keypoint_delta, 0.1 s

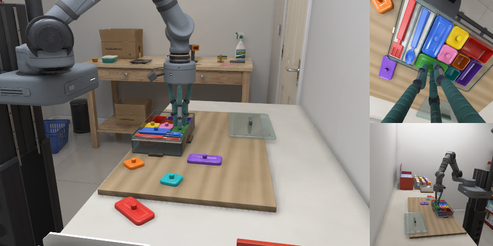R -17 327 952, 0 100 1, -86 -1 51, 17. Base. Camera 409, 0 33 95, 100 0 0

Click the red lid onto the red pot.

R494479479503500493497500503 B500500500
